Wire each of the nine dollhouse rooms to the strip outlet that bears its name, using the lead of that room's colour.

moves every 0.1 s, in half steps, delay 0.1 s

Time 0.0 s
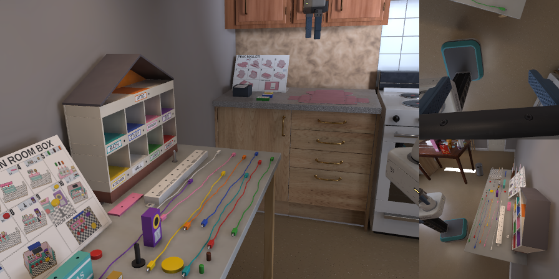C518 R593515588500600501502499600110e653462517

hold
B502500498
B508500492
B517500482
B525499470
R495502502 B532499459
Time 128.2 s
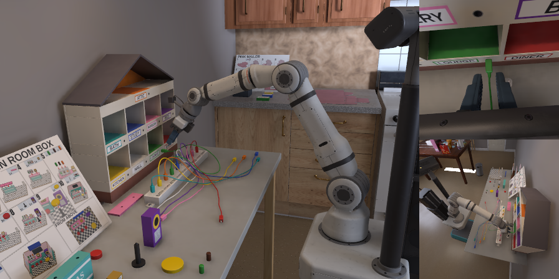C518 R461608605445582516529501596019e569540544

R596428466500472500500
R605452461500470500500
R608470454500468500500
R595484433500468500500
R569490413498468499500
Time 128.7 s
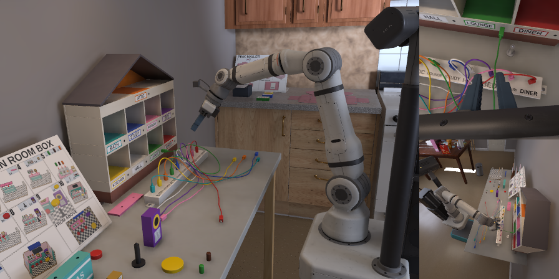C518 R485596595442581503505500600019e587532536

R523496394499468497500
R480500386499466497500
R453502383501466498500
R445500386500468500500
R443500387500468500500
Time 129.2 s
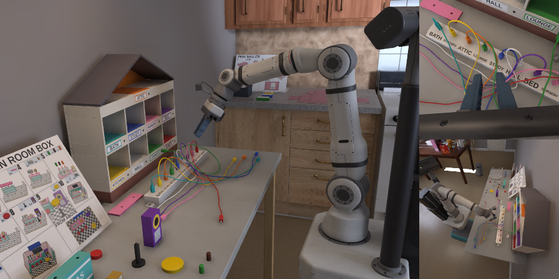C518 R485595567444582487476500597019e595529527

R440500388498468499500
R440500388497468501500
R442500389499468502500
R442502389500468500500
R441500386500468500500
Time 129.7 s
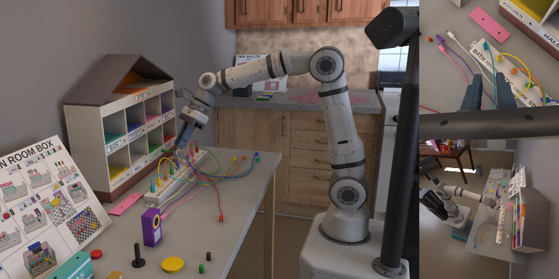C518 R470595538450582472450499586019e587531526

R440500388497468501500
R442502389497468501500
R442508389500468500500
R443520392500468500500
R453550409499468502500
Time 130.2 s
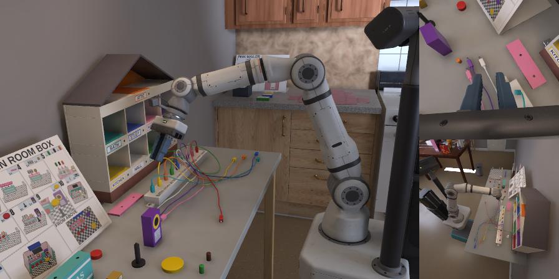C518 R455597509461582459427500568019e572535523

R465580432497470501500
R480598461497470501500
R492600483499470502500
R499584497500474500500
R500558500500482500500
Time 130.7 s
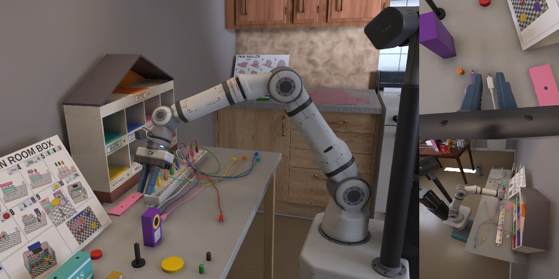C518 R449618496473582449411500546019e555544521

R502530501500490500500
hold
hold
hold
R499520502
R500538500
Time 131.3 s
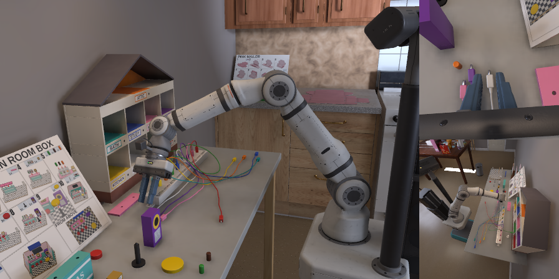C518 R449624496477582447408500540019e550547521

R500546500
R500536500500498500500
R502528501
R500520500
R500510500
